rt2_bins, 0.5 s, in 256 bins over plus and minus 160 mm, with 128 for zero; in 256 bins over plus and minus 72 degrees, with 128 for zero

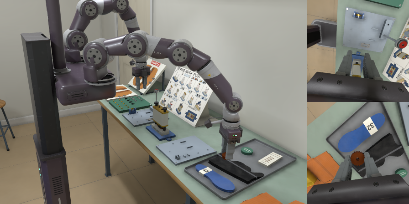R 466 -515 133, 0 1 -100, 34 94 1, 34. L 423 183 218, 1 0 -100, 100 0 1, 30. Base. Camera -273 -1250 742, 44 82 -36, 88 -47 1

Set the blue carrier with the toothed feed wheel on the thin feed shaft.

0 128 128 128 128 128 128 255 119 200 94 128 128 128 86 128 128 128
